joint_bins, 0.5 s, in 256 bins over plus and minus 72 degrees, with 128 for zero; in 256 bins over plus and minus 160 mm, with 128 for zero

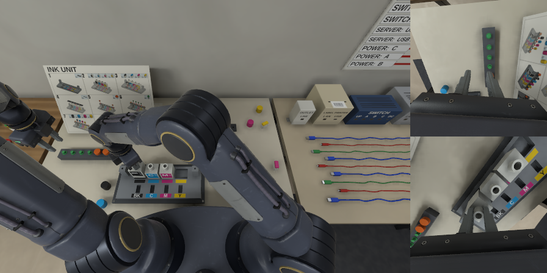R joints -61 69 -4 71 -7 58 111, 327 258 913, 0 0 -100, -73 -69 0, 19. L joints 22 22 -24 89 -6 56 39, 378 527 974, 0 0 -100, 99 -17 0, 32. Torso joints 540. Base. Head 0 57. Camera 42 3 1544, 54 0 -84, 0 -100 0

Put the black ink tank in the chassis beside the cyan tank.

128 129 128 128 128 127 128 1 128 128 128 128 128 128 128 73 128 128 128 128 128 128
